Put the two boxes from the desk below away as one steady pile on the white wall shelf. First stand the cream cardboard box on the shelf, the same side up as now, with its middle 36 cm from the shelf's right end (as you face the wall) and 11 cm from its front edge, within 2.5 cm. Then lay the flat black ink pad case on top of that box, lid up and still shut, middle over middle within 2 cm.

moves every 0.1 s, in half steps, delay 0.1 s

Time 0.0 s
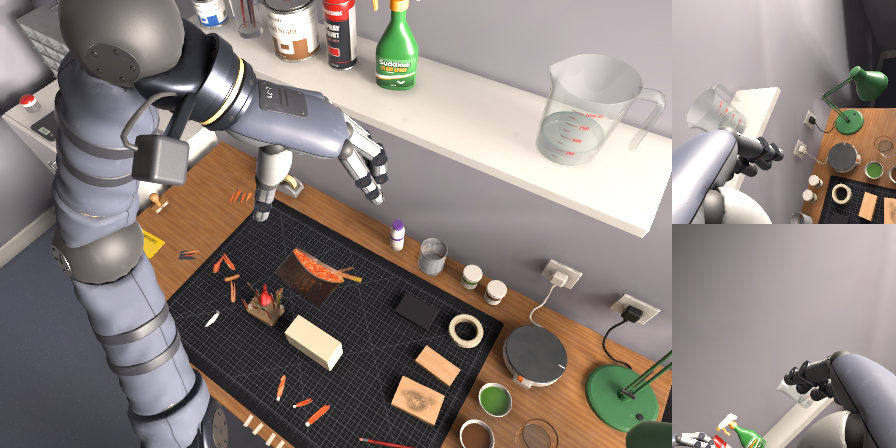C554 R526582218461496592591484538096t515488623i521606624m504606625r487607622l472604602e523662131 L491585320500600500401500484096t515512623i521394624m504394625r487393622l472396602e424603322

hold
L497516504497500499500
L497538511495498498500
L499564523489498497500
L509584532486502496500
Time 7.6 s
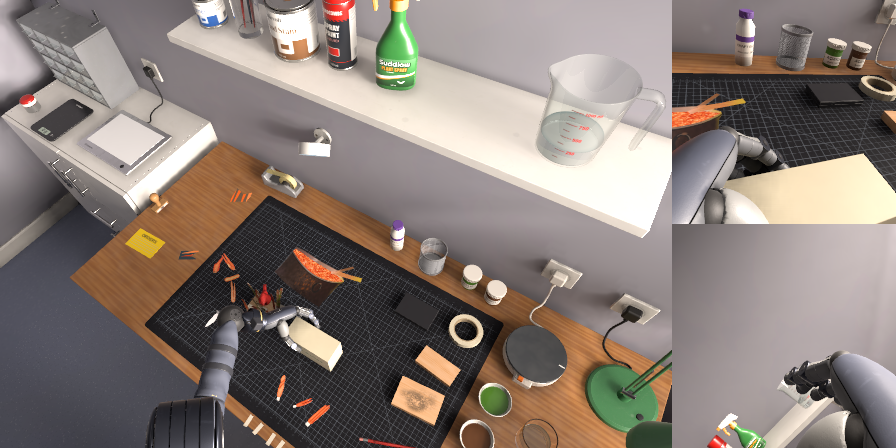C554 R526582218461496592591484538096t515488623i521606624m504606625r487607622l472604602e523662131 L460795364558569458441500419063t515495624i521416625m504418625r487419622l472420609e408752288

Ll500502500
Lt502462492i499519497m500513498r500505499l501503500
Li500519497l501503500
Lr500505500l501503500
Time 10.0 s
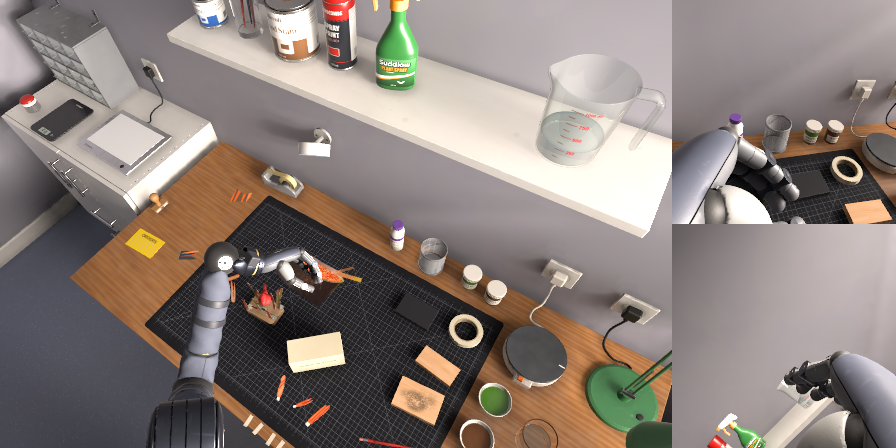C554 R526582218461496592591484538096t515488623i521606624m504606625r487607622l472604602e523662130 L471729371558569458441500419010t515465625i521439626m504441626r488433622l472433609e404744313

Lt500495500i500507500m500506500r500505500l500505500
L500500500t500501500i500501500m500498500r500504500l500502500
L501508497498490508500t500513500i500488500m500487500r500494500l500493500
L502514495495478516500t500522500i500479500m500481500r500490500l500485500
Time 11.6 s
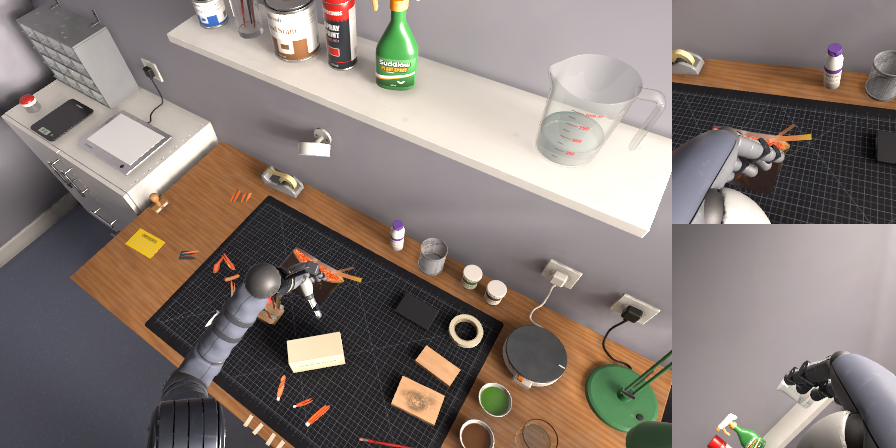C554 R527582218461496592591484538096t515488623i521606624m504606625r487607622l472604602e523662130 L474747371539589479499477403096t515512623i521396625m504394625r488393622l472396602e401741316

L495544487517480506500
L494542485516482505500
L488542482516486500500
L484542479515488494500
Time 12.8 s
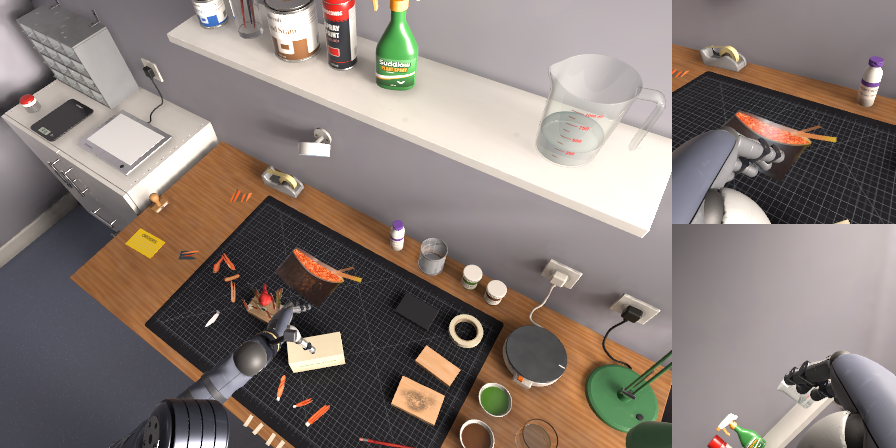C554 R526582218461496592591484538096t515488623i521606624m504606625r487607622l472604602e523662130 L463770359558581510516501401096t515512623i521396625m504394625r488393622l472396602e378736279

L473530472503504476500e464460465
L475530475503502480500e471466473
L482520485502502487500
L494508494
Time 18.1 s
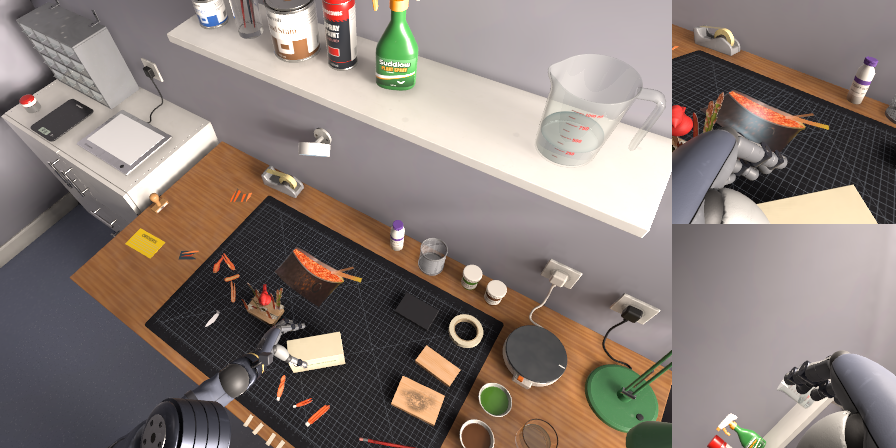C554 R526582218461496592591484538096t515488623i521606624m504606625r487607622l472604602e523662130 L458782353571569510514500401091t515507624i521404627m504399625r488398622l472399604e370727270

L507554501t500499500i500494498m500502500e522524502
L510546501t500501500
L510536501i500496499m500501500
L510524501i501496498
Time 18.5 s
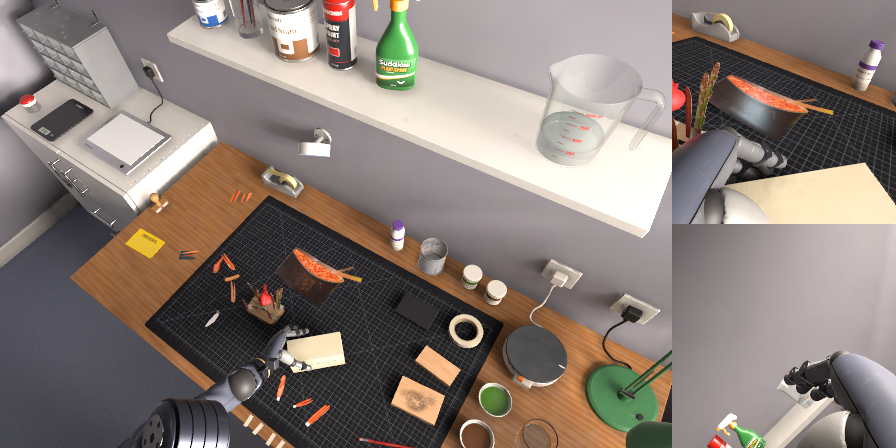C554 R527582218461496592591484538096t515488623i521606624m504606625r487607622l472604602e523662130 L460793353572569510514500401089t515505625i521402627m504401625r488399622l472400605e374732271

L504512500
L502504499i500498499
hold
hold
Lt500496500i500497499m500504500r500504500
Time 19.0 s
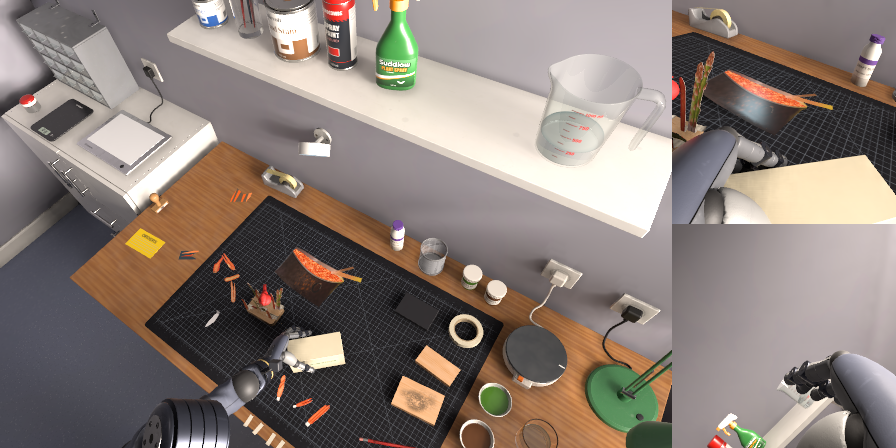C554 R526582218461496592591484538096t515488623i521606624m504606625r487607622l472604602e523662131 L461795353571569510514500401090t515506625i521403627m504400625r488399622l472400605e377734271

Li500498499r500505500l500501501
Lt500496500m500505500r500505500
Lt500496500m500505500r500505500l500503501
Lt500496500m500505500r500505500l500505502
Lt500496500m500505500r500505500l500502501
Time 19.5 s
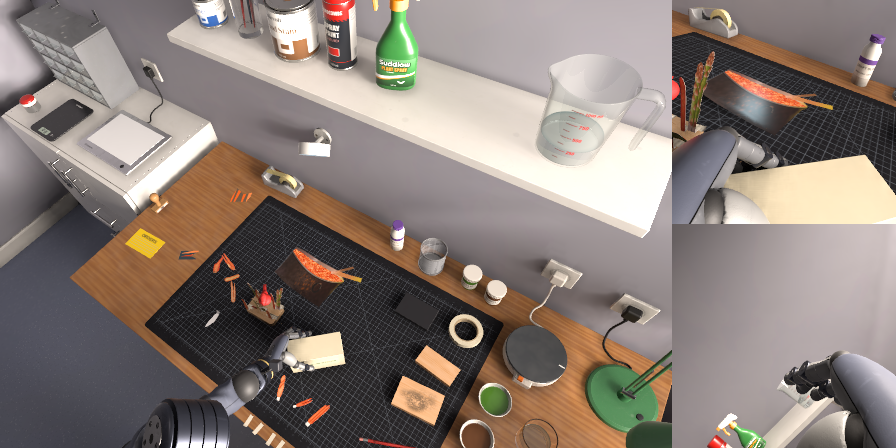C554 R527582218461496592591484538096t515488623i521606624m504606625r487607622l472604602e523662131 L461795353571569510514500401081t515501625i520405627m504406625r488406622l473403606e377734271

L500500500t500497500i501491498m500505500r500505500l499499500
Lt500497500m500505500r500505500l499497499
Lt500497500m500505500r500505500
Lt500497500m500505500r500505500
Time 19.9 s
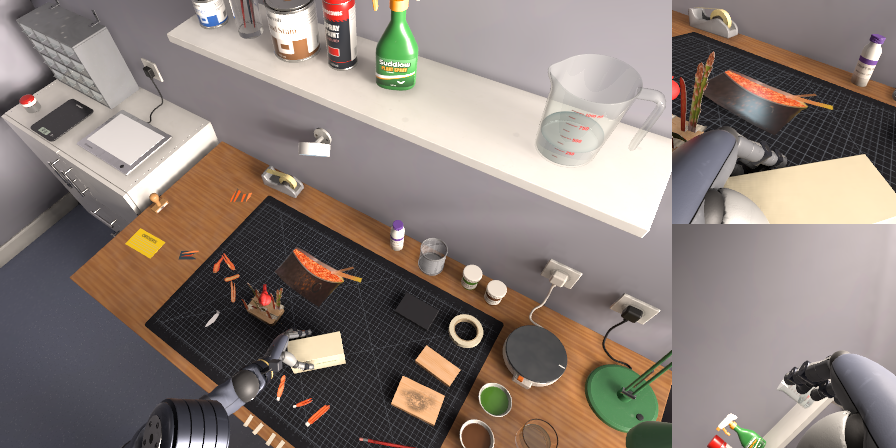C554 R527582218461496592591484538096t515488623i521606624m504606625r487607622l472604602e523662131 L461795353571569510514500401075t515496625i521400626m504412625r488412622l472405607e377734271

Lt500497500m500505500r500505500
Lt500497500m500505500r500505500
Lt500501500i500499500m500501500r500495500
Lt501487499i499506501m500503499l500501500
Lt501472497i499513503m500506498
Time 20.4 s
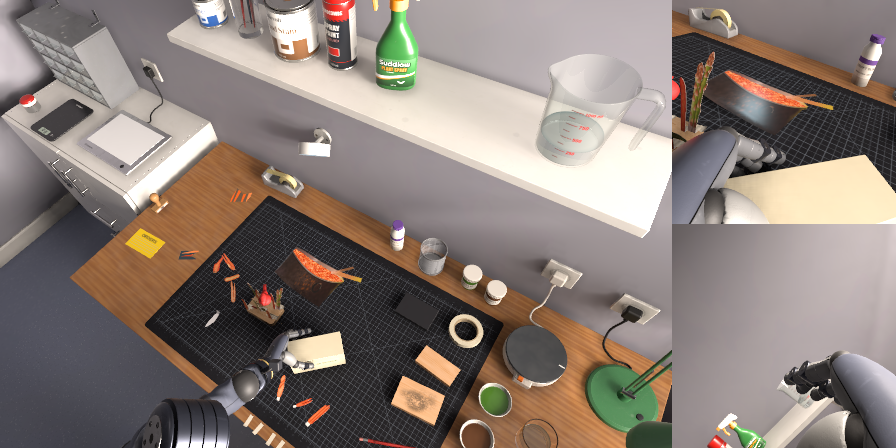C554 R527582218461496592591484538096t515488623i521606624m504606625r487607622l472604602e523662131 L461795353571569510514500401073t515495625i521398625m504417626r488415622l472404607e377734271

Lt502463494i499518503m500510498r500499500
Lt502469495m500514498r500503500l500504502
Lt502469493i500513500m500522496r500505500l500509503
Lt502468492r500505500l500508502
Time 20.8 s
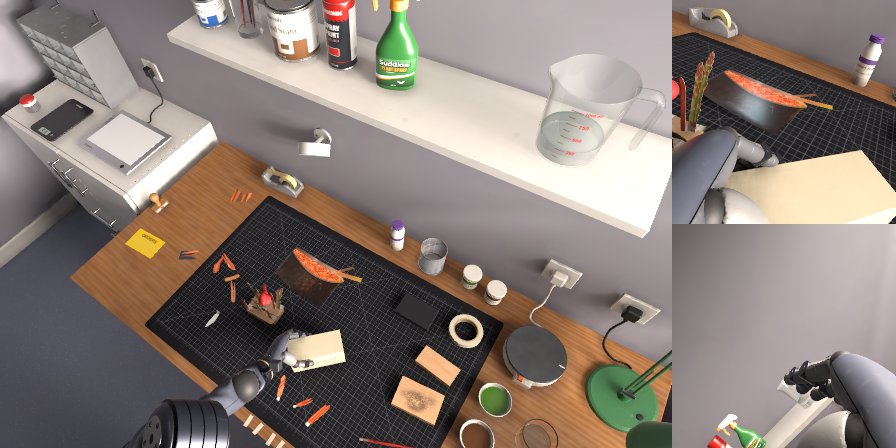C554 R527582217461496592591484538096t515488623i521606624m504606625r487607622l472604602e523662131 L461795353571569510514500401060t516487625i520411628m504414625r488413622l472407608e377734271

Lt501467492i500508500r500505500l501503501
Lt500466492i500507500r500505500
L500496500
L502474503e486486512
L507446508e476478523
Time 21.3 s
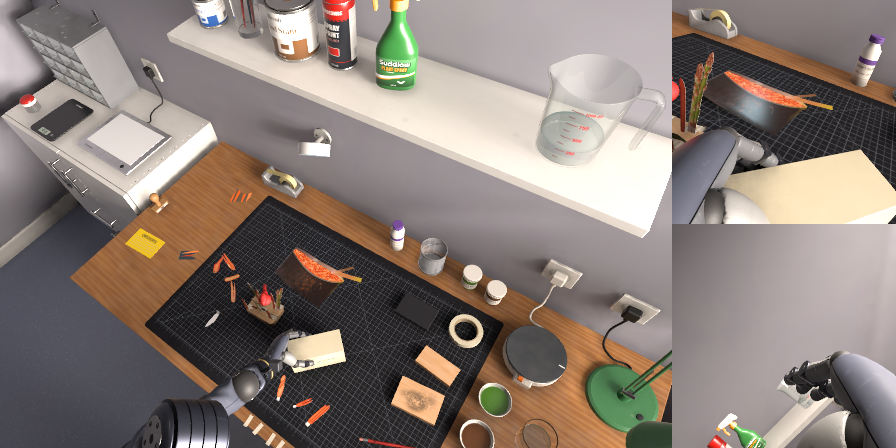C554 R527582218461496592591484538096t515488623i521606624m504606625r487607622l472604602e523662131 L461795353571570510514500401059t517487625i520413628m503415625r488415622l472410609e377734271

L521420518
L534406529t499466491m502520496l501501500
L547404540
L555412545e505500587
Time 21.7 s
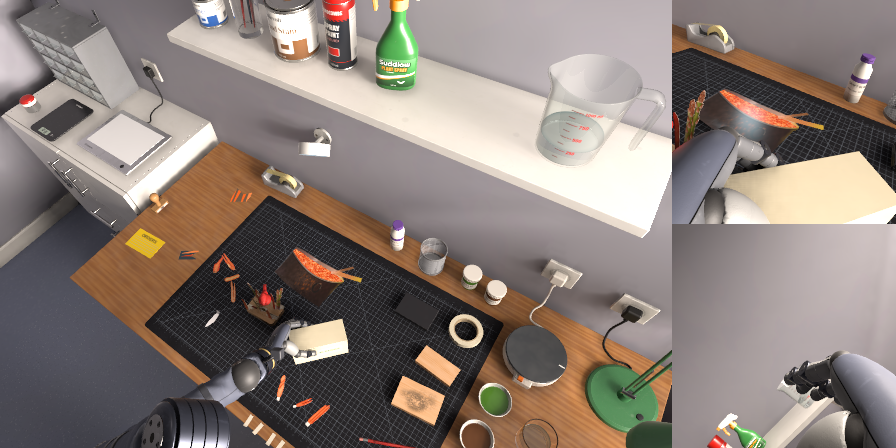C554 R526582218461496592591484538096t515488623i521606624m504606625r487607622l472604602e523662130 L465781357571570510514500401058t517487625i520413628m503415625r487415622l472410609e372730279

L560416547501502497500e516502594
L562418546t498467492l499501501e523502595
L561414544502502499500
L559412540500504500500
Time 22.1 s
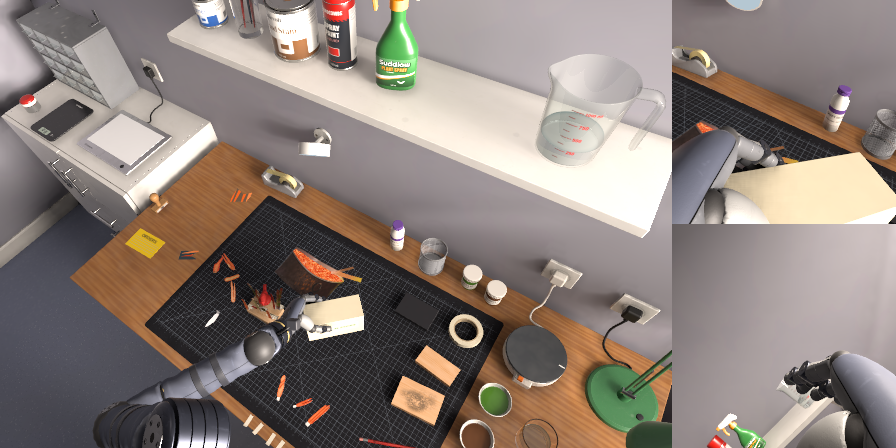C554 R527582218461496592591484538096t515488623i521606624m504606625r487607622l472604602e523662131 L477763367572569509513500401059t516487625i520413628m503415626r487415622l472410609e375730298

L555408538500504500500t498466492l501501500
L552406535502504499500e536476594
L547402531502506499500e536468590
L542398527500506500500e538462584
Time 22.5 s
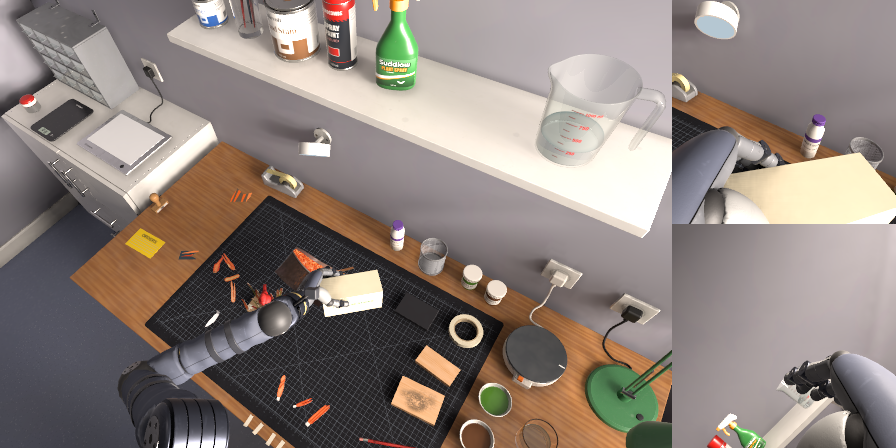C554 R527582218461496592591484538096t515488623i521606624m504606625r487607622l472604602e523662131 L489744375571570508510500401058t515487625i520413628m503415626r487415622l472409608e383728318

L538394520500506500500l500502501e538460577
L536392515502508499500e537456571
L529392511501508497500e535456563
L525390509501508497500l500501500e537454559
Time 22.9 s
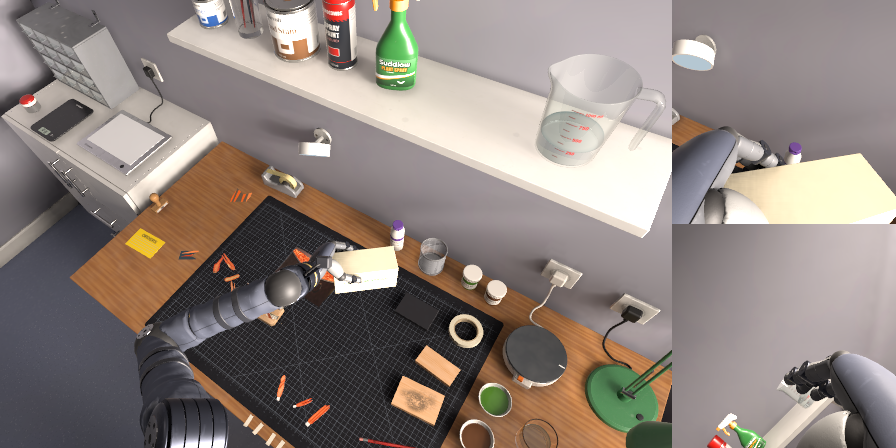C554 R527582218461496592591484538096t515488623i521606624m504606625r487607622l472604602e523662130 L498723379572570504505500400059t515488625i520413628m503415626r487415622l472408608e391719335

L523388503500510500500l501500500
L518386499500510500500
L514386497501510497500
L513388495501508497500
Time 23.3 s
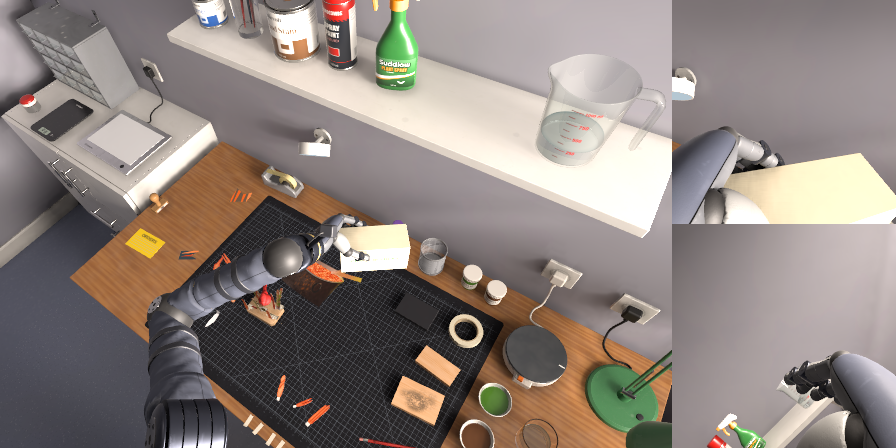C554 R527582218461496592591484538096t515488623i521606624m504606625r487607622l472604602e523662131 L503700380572570499499499400059t515488625i520413628m503415626r487415622l472407608e400709347

L512388493501508497500t498466492l500499500e536438540
L511386491501508497500
L509386491499508498500
L509386491499508498500
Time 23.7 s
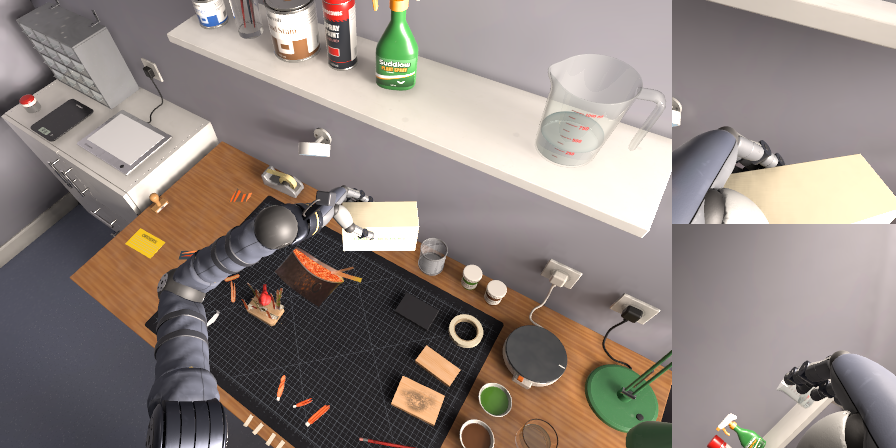C554 R527582218461496592591484538096t515488623i521606624m504606625r487607622l472604602e523662130 L506676379572569494492500400059t515488625i520413628m503415626r487415622l472406608e408697355

L510386490501506497500
L510388490501504497500
L511388491
L514388492501500497500
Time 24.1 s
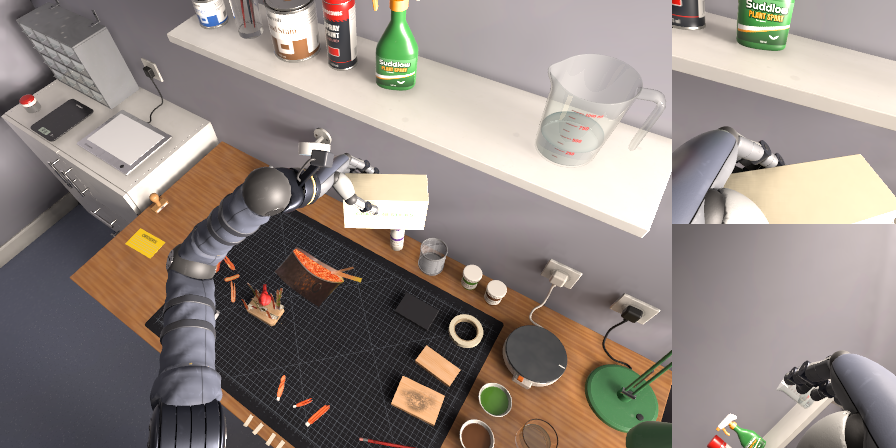C554 R527582218461496592591484538096t515488623i521606624m504606625r487607622l472604602e523662130 L508653377573568491488499401059t515488625i520413628m503415626r487415622l472406607e417682361

L518388495501496497500
L526390502501492497500
L538400515501486497500
L551414534501482497500e550412483
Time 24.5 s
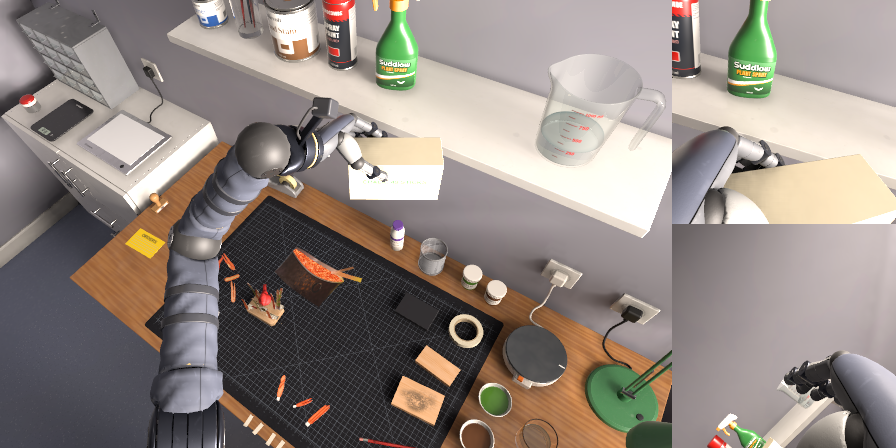C554 R527582218461496592591484538096t515488623i521606624m504606625r487607622l472604602e523662130 L512630377573568492490499401059t515488625i520413628m503415626r487415622l472406607e426661361

L562440555500476500500e557424480
L570466569501472502500e561436478
L571490579501470502500
L569504583502472499500
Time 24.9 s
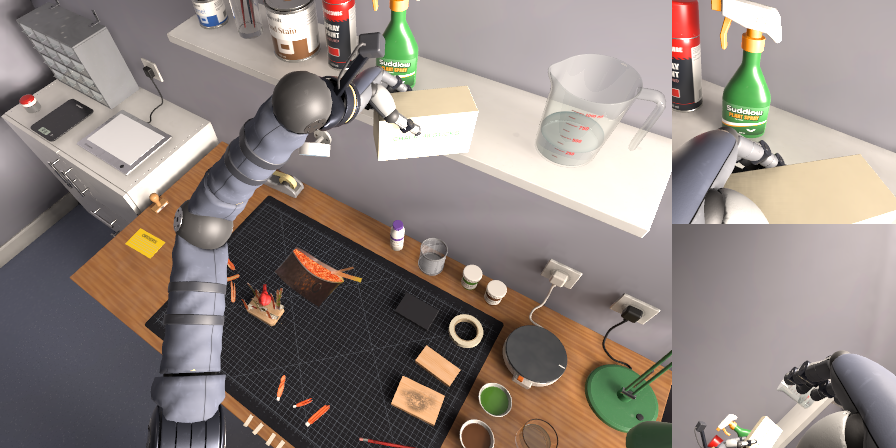C554 R527582218461496592591484538096t515488623i521606624m504606625r487607622l472604602e523662130 L525616388573568504506499400059t515488625i520413628m503415626r487415622l472406607e437644357

L565510580502474499500
L561510576503478501500
L553512567501484502500
L543514556500488500500
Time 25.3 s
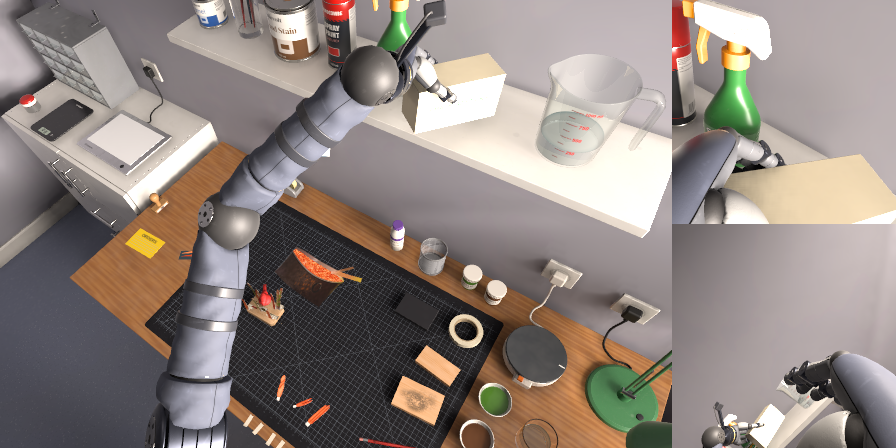C554 R527582218461496592591484538096t515488623i521606624m504606625r487607622l472604602e523662130 L540618405570569517524500403059t515488625i520413628m503415626r487415622l472406607e452636351

L528518542502492499500
L516520528
L505514513
hold
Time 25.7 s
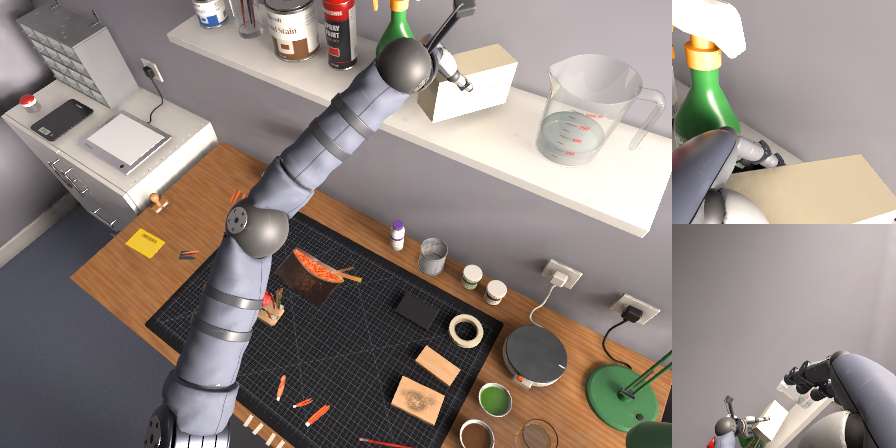C554 R527582218461496592591484538096t515488623i521606624m504606625r487607622l472604602e523662130 L547622415569570521529500404059t515488625i520413628m503415626r487415622l472406607e462634346

hold
hold
hold
L499496498
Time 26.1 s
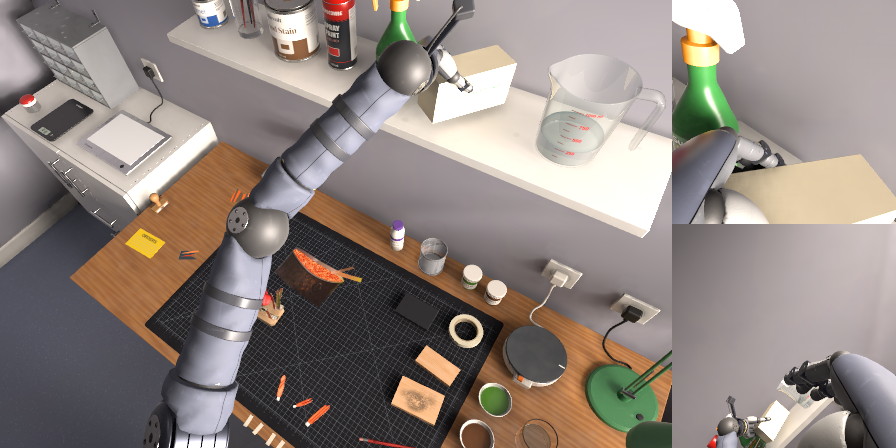C554 R527582218461496592591484538096t515488623i521606624m504606625r487607622l472604602e523662130 L547623415569569521529500404059t515488625i520413628m503415626r487415622l472406607e462634347

L497500499502500499500
L495508496504500495500
L493514495506500494500
L494516497504500495500
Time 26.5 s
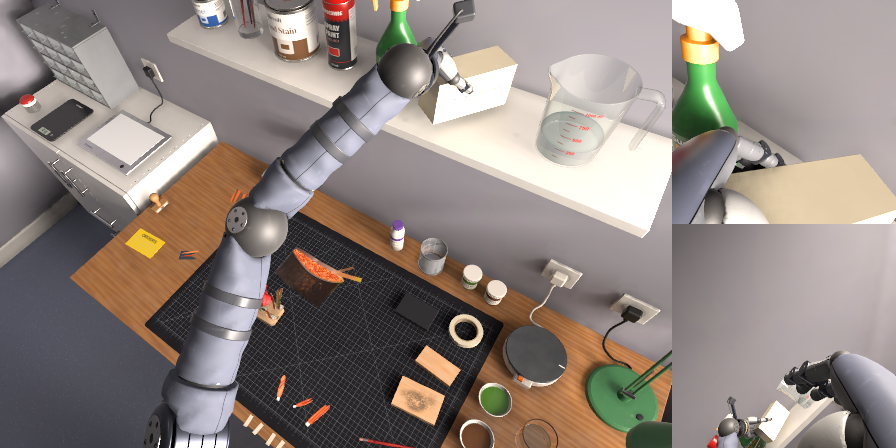C554 R527582218461496592591484538096t515488623i521606624m504606625r487607622l472604602e523662130 L547624415570568522529501404059t515488625i520413628m503415626r487415622l472406607e460636348

L495514496503500496500
L497510495
L498506497
hold
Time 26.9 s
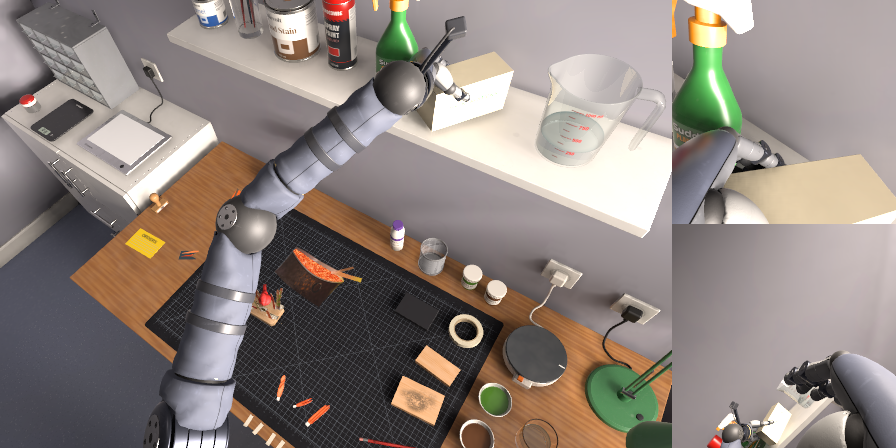C554 R527582218461496592591484538096t515488623i521606624m504606625r487607622l472604602e523662130 L547628415571566524529503404059t515488625i520413628m503415626r487415622l472406607e456639352

hold
hold
Lt497466492m502520496l499500500
L499500498t498482498i500503500m501510499r501502500
Lt501500500i499500500m499500500r500501500l501500500
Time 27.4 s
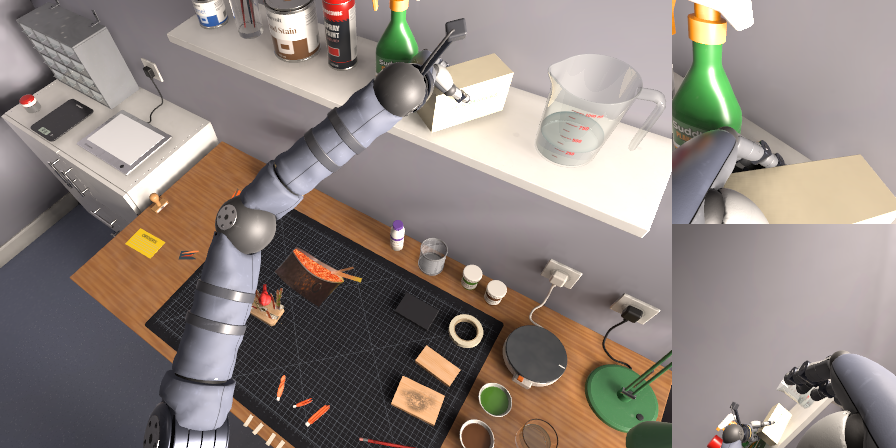C554 R527582218461496592591484538096t515488623i521606624m504606625r487607622l472604602e523662130 L547628415571566524529503404059t515488625i520413628m504415626r487415622l472406607e456639352

Lt500501500i500498500m500499500r500498500l500499499
Lt500502500i500497501m500497500r500497500l500497499
Lt499502500i500496501m500496500r500496500l499496498
Lt499509499i500492499m500493500r500492500l500496498
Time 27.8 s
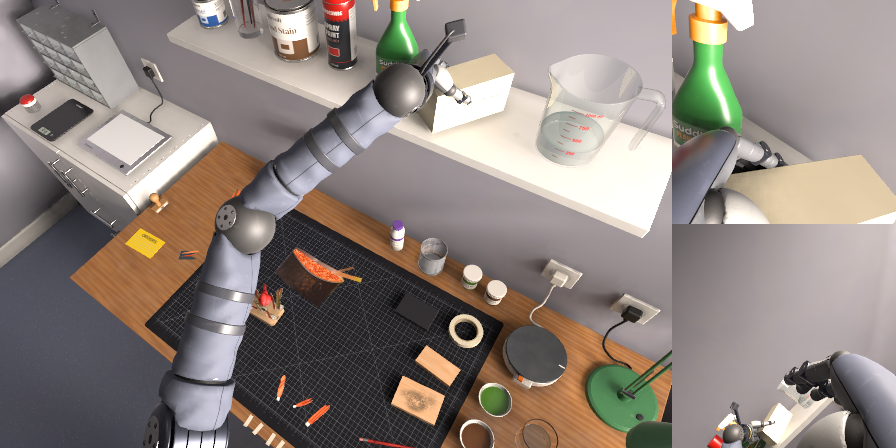C554 R526582218461496592591484538096t515488623i521606624m504606625r487607622l472604602e523662130 L547628414571566524529503404066t515492625i520410628m504413626r488413622l472405607e456639352

Lt500521498i501489497m500486499r500487500l500492496
L500500500501500502500t500518498i501487496m500486499r500485500l500493496
Lt500510499i501491497l499493496
L500498500500500500500m501496500l499496498
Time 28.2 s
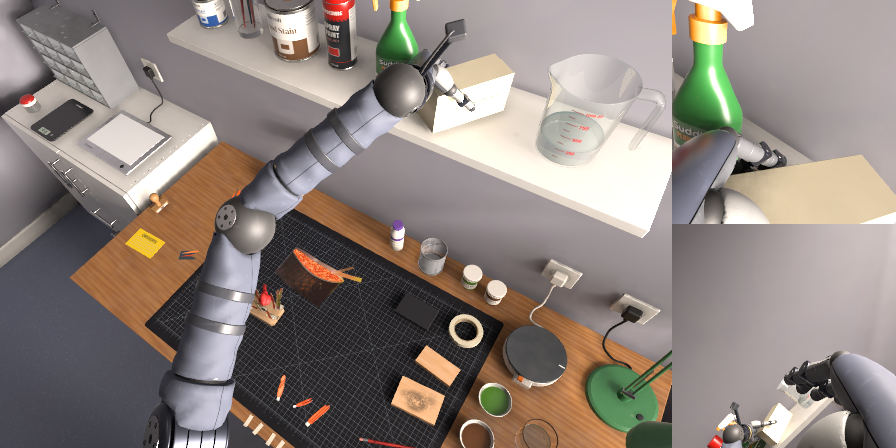C554 R527582218461496592591484538096t515488623i521606624m504606625r487607622l472604602e523662130 L547628415571566524529503404096t515510623i521401626m503398625r487397622l473400604e456639352

Ll499497498
Lt500499500i500495498
hold
Ll500501501
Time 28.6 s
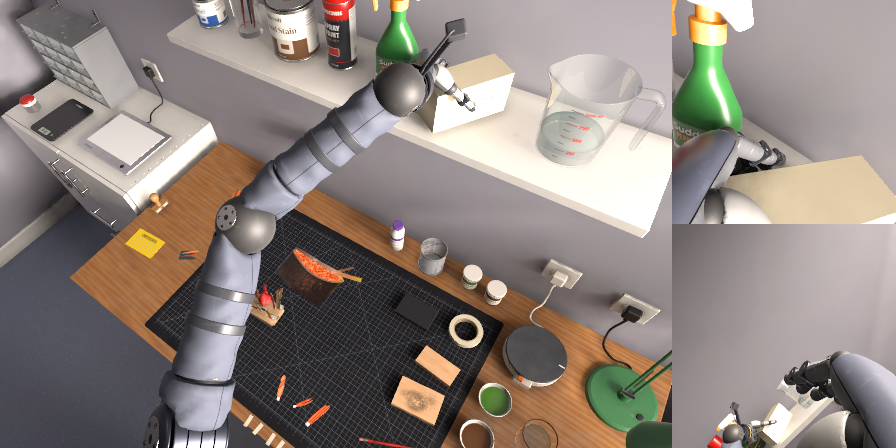C554 R527582218461496592591484538096t515488623i521606624m504606625r487607622l472604602e523662130 L547628415571566524529503404096t515511623i521399626m504395625r487395622l472397603e456639352

Li500496499
Li500497499l500501501
L499500498l500499500
hold
hold
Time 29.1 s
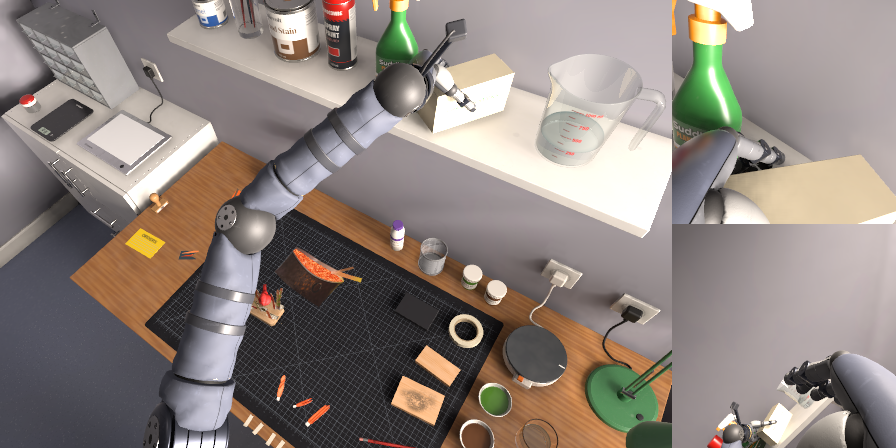C554 R527582218461496592591484538096t515488623i521606624m504606625r487607622l472604602e523662130 L547628414571566524529503404096t515511623i521398626m504395625r487395622l472398604e456639352

L476490495
L451482486
L423482477503502501500
L407490469505504502500e423544531
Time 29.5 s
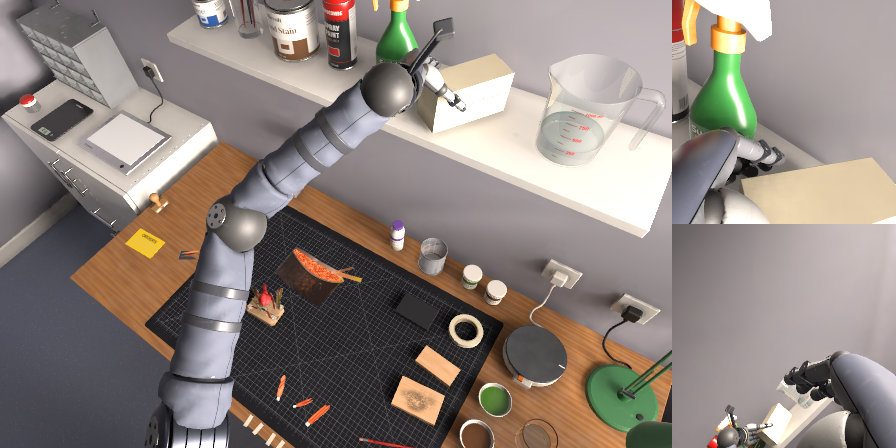C554 R527582218461496592591484538096t515488623i521606624m504606625r487607622l472604602e523662130 L540626413571566524529503404096t515511623i521398626m504395625r487395622l473398604e451640353

L404504459505510502500
L411516451504516503500
L420526442504518503500
L423534435505518504500
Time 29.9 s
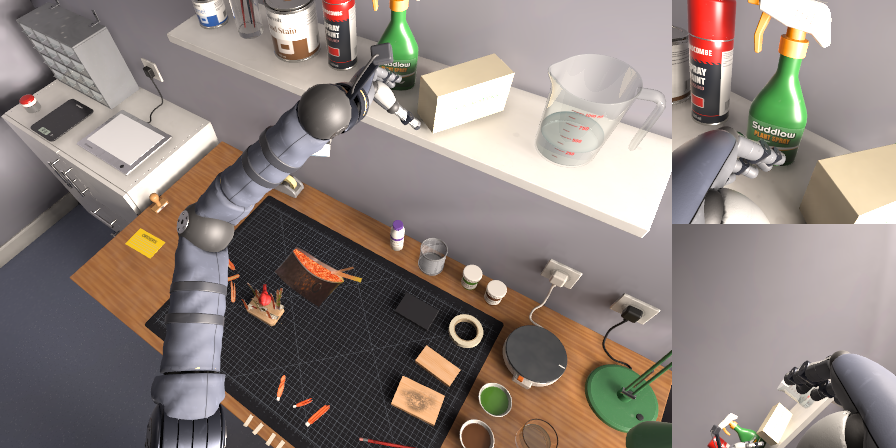C554 R526582218461496592591484538096t515488623i521606624m504606625r487607622l472604602e523662130 L521627403572566521522507403096t515511623i521398626m504395625r487395622l473398604e435651360

L427546438503520505500
L432558444500520504500
L446576457499520503500
L462592469497522502500
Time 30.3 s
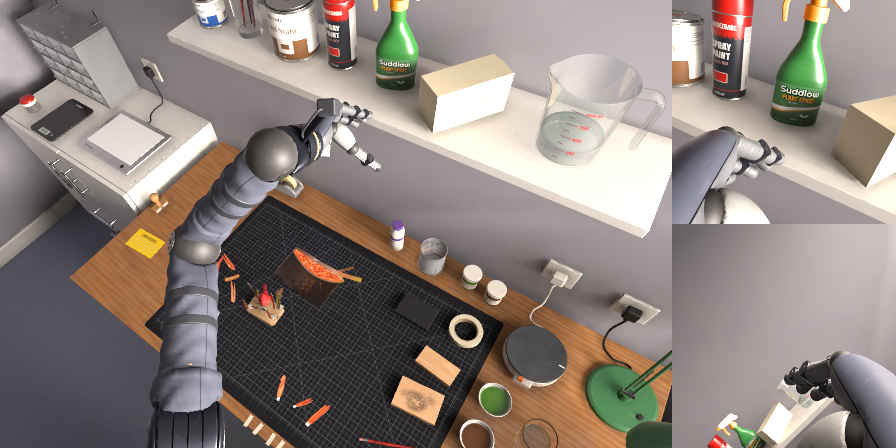C554 R526582217461496592591484538096t515488623i521606624m504606625r487607622l472604602e523662130 L506638391573567513508510401096t515511623i521398625m504395625r487395622l473398604e423669362

L481604486497520502500e462596485
L495606496497518502500e463586479
L505608502495518503500e466578476
L508608502494518501500e466572471
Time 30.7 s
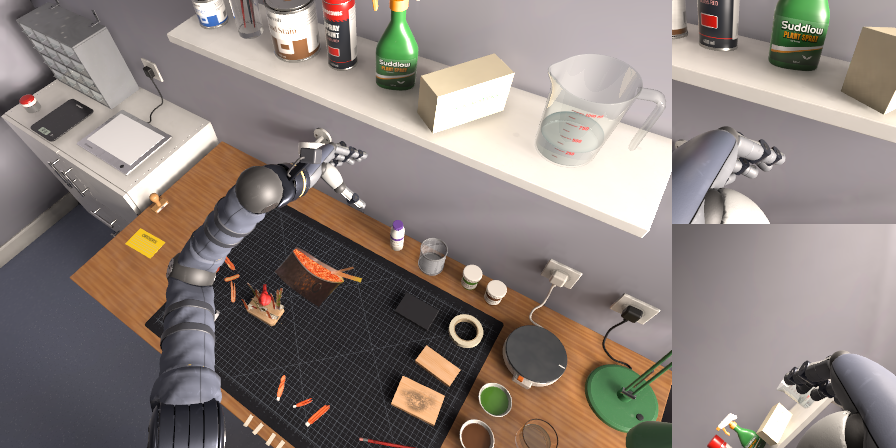C554 R527582218461496592591484538096t515488623i521606624m504606625r487607622l472604602e523662131 L502660388573568501494508400096t515511623i521398625m504395625r487395622l473398604e415689359

L511608503493518499500e466568468
L514606501493518499500e471562468
L516606500495518498500e473556467
L517606502495518498500e475550468
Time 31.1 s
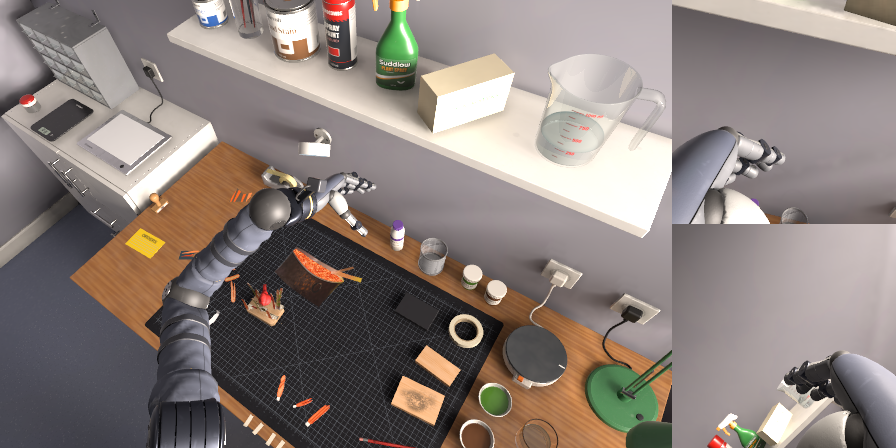C554 R526582218461496592591484538096t515488623i521606624m504606625r487607622l472604602e523662130 L505682387573568488481503402096t515511623i521398625m504395625r487395622l473398604e408704353

L519606501493518499500e481544470
L519606501495520498500e484536472
L519606501496520500500
L520606503498518501500
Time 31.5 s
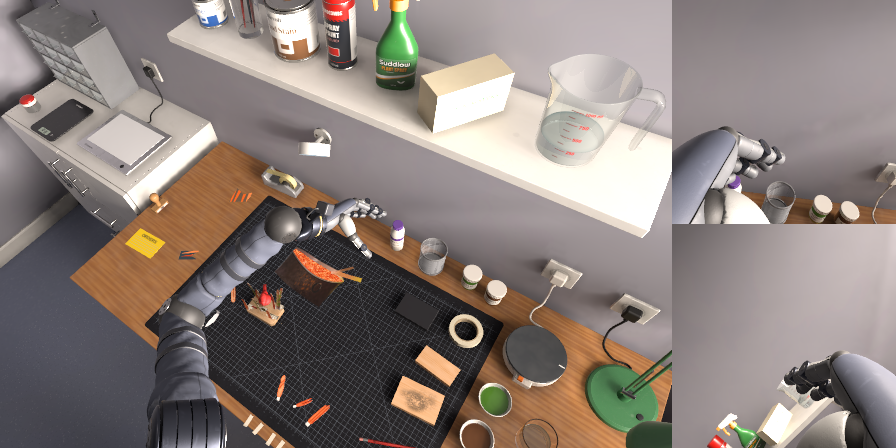C554 R527582218461496592591484538096t515488623i521606624m504606625r487607622l472604602e523662131 L509705387571566475467500406096t515511623i521398625m504395625r487395622l473398604e403713346

L524604505500516500500
L524604507500516500500
L526604510501514502500
L527604512502512503500
